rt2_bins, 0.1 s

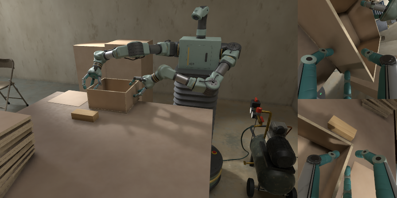R 502 -626 115, 71 0 -71, 0 -100 0, 47, tips 0 -31 146, 27 16 146, -27 16 146. L 385 -367 94, 0 -82 -58, 0 -58 82, 79, tips 0 47 147, 41 -24 147, -41 -24 147. Camera 1561 85 570, -88 -27 -39, -29 96 -1

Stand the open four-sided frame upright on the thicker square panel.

0 128 128 128 128 128 128 172 128 128 128 128 128 128 128 128 128 128 128 128 128 128 128 116 128 128 128 128 128 128 128 128 128
